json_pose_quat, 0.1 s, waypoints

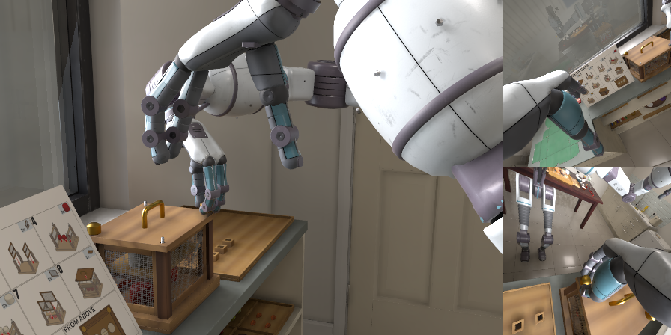R 693 40 189, 3 -2 -100, -76 65 -4, 19, tips 21 37 153, 34 77 155, 9 76 155. L 460 547 410, 0 1 -100, -100 2 0, 119, tips 21 14 152, 30 -130 154, 6 -130 154. Base. Camera 230 1171 543, 30 -93 -23, -95 -31 0
{"right": {"position": [0.693, 0.040, 0.189], "rotation": [0.008, -0.421, 0.907, -0.016], "gripper": 0.019, "thumb": [0.021, 0.037, 0.153], "index": [0.034, 0.077, 0.155], "middle": [0.009, 0.076, 0.155]}, "left": {"position": [0.460, 0.547, 0.410], "rotation": [0.002, -0.699, 0.715, 0.003], "gripper": 0.119, "thumb": [0.021, 0.014, 0.152], "index": [0.030, -0.130, 0.154], "middle": [0.006, -0.130, 0.154]}, "base": [0.000, 0.000, 0.000]}

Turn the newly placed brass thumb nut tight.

{"right": {"position": [0.693, 0.039, 0.190], "rotation": [0.007, -0.333, 0.943, -0.014], "gripper": 0.004, "thumb": [0.021, 0.043, 0.153], "index": [0.033, 0.074, 0.154], "middle": [0.009, 0.075, 0.154]}, "left": {"position": [0.459, 0.546, 0.410]}}
